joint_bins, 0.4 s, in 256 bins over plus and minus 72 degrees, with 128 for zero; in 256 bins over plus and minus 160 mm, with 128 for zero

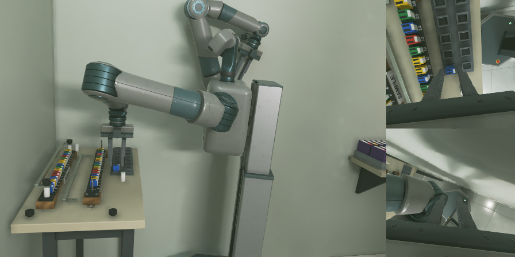R joints 155 -8 16 132 9 92 77, -7 -304 416, 33 -6 -94, -83 -50 -26, 30. L joints 108 33 -116 125 -86 69 14, 480 135 47, 0 0 -100, -96 -28 0, 37. Torso joints 687. Base. Camera 106 1353 545, 5 -97 -25, -99 -8 9

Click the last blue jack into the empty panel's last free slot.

128 128 128 128 128 128 128 61 127 128 128 128 127 128 128 73 128 128 128 128
